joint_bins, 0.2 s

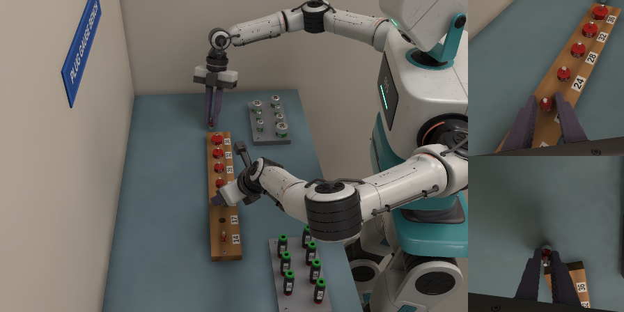R joints 83 44 -94 62 -72 70 -62, 594 -289 31, 9 33 -94, -97 26 0, 15. L joints 99 39 -123 110 -126 29 50, 527 62 41, 45 -46 -77, -70 -71 1, 31. Torso joints 388. Base. Camera 416 1013 991, 6 -76 -65, -100 -8 0

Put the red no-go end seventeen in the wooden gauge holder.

133 127 128 132 127 132 133 16 138 129 126 131 140 129 123 61 128 128 128 128
